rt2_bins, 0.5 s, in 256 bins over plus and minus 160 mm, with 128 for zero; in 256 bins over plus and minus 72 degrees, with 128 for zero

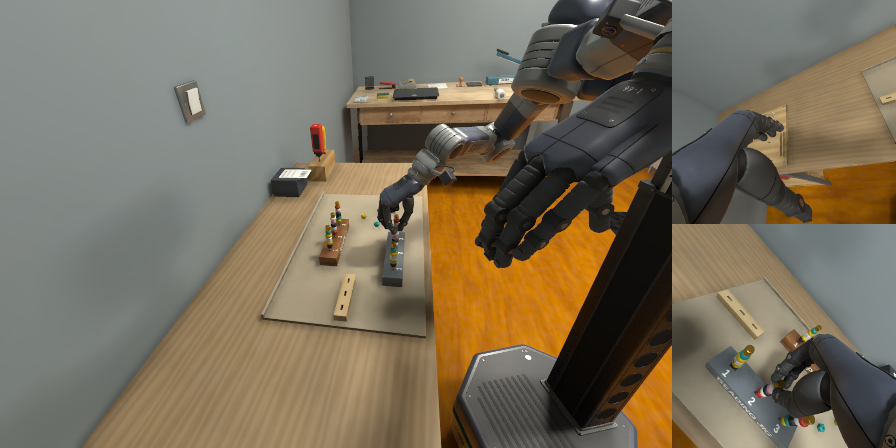R 446 -212 923, 0 1 -100, 100 -7 0, 3, tips 14 37 124, 24 54 126, 6 55 125, -10 42 57, -22 41 51. L 442 229 1207, 0 0 -100, -100 0 0, 96, tips 15 12 123, 21 -106 124, 4 -106 125, -13 -107 122, -28 -104 102. Base. Camera 669 457 1402, -9 -83 -55, -98 15 -8

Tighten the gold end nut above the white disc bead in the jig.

0 129 130 128 128 127 41 255 128 124 129 128 130 129 128 129 129 127 129 127 128 128 128 128 128 128 128 128 128 0 128 128 128 128 128 128 128 128 128 128 128 128 128 128 128 128 128 128
